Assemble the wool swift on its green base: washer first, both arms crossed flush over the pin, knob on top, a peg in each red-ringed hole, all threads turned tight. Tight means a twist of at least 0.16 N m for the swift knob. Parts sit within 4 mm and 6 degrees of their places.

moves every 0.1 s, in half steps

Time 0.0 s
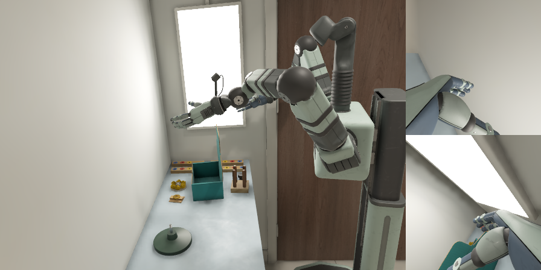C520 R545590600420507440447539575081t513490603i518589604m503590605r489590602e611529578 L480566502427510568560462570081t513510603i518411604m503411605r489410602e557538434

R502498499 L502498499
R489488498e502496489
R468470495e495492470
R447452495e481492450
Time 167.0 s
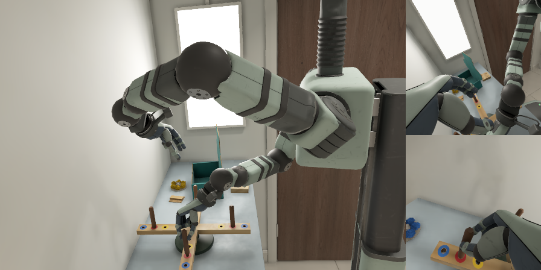C520 R476646438484584449405501531004t514527604i514550605m506538553r491536547e564621503 L479581448547588496491500400053t512493605i520428606m506428605r491466555e502517376

R503510501
R503510501
R503508501
Re505502492
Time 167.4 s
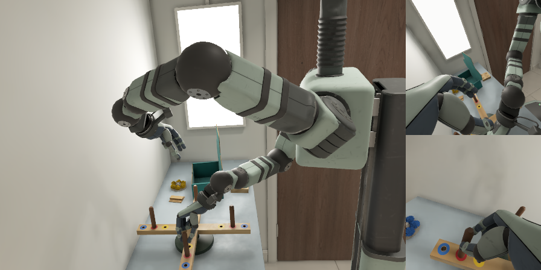C520 R476649438484584449405501531004t514527604i514550605m506538553r491536547e564622503 L479581448547588496491500400053t512493605i520428606m506428605r491466555e502517376

hold
hold
hold
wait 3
R501498504
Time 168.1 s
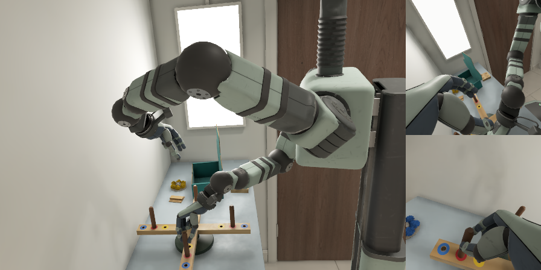C520 R476649438484584449405501531004t514527604i514550605m506538553r491536547e565622502 L478581448547588496491500400053t512493605i520428606m506428605r491466555e502517376

hold
hold
Rt501512496i501490497
Rt500506498i500495498
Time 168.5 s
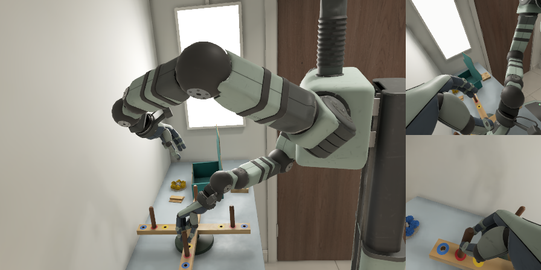C520 R476649439484584449405501531004t514527604i514550605m506538553r491536547e565622502 L479581448547588496491500400053t512493605i520428606m506428605r491466555e502517376

Rt500499500i501500500
Ri501500500
Rt500499500i501500500
Rt500499500i499501500
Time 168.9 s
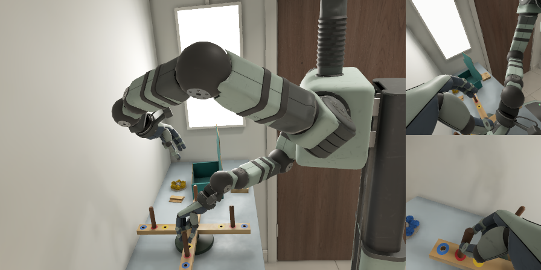C520 R476649439484584449405501531006t514526604i514552605m506538553r491536547e565622502 L479581448547588496491500400053t512493605i520428606m506428605r491466555e502517376

Rt500499500i499502500
Rt500495500i499506500m500500501r500500501
Rt500494500i500506500m500500502r500499504
Ri500505500m500499506r500497505
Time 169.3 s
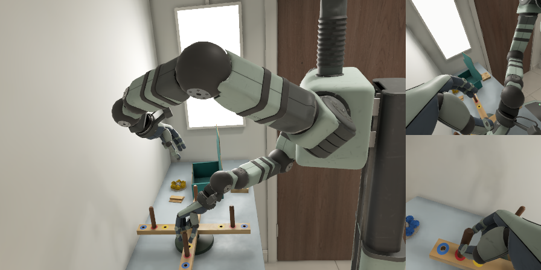C520 R476649439484584449405501531013t513522604i513557605m506538554r491536548e565622502 L479581448547588496491500400053t512493605i520428606m506428605r491466555e502517376

Rm500499506r500498506
Rt499499500m500499506
Rr500500503
R505486509m500500503r500500502
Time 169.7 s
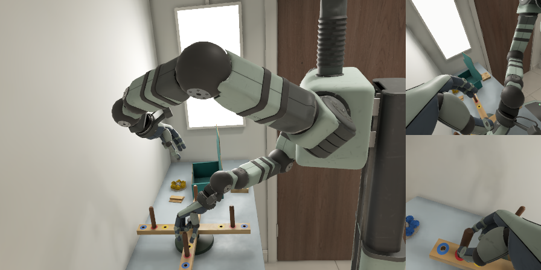C520 R476649439484584449405501531016t513519604i513559606m506536561r491534554e565622502 L479581448547588496491500400053t512493605i520428606m506428605r491466555e502517376

R510466520
R516444530
R524430536
R530424533
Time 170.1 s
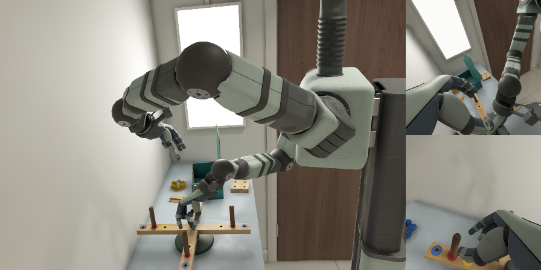C520 R479639444484584449405501531016t513519604i513559606m506536562r491534555e567623505 L478581448547588496491500400053t512493605i520428606m506428605r491466555e502517376

R535426529
R533432524
R531440518
R522458513
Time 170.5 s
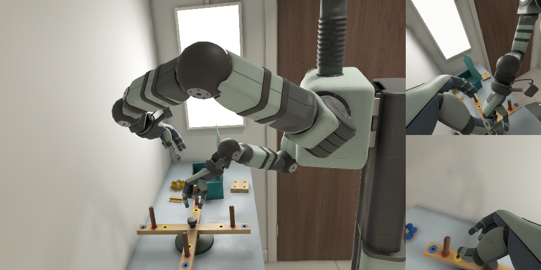C520 R485625449484584449405501531016t513519604i513559606m506536563r491534555e571624503 L479580448547588496491500400053t512493605i520428606m506428605r491466555e502517376

hold
hold
hold
hold
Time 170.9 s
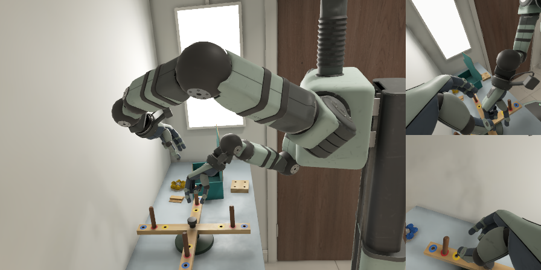C520 R486623450484584449405501531016t513519604i513559606m506536563r491534555e571624502 L478581448547588496491500400053t512493605i520428606m506428605r491466555e502517376

hold
hold
hold
hold
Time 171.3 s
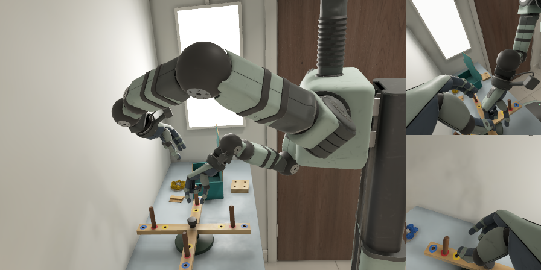C520 R486623450484584449405501531016t513519604i513559606m506536563r491534555e571624502 L479581448547588496491500400053t512493605i520428606m506428605r491466555e502517376

hold
hold
hold
hold
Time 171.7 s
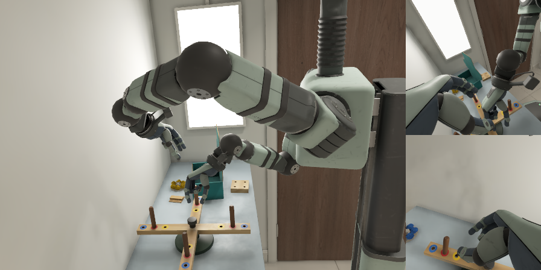C520 R486623450484584449405501531016t513519604i513559606m506536563r491534555e571624502 L479581448547588496491500400053t512493605i520428606m506428605r491466555e502517376

done
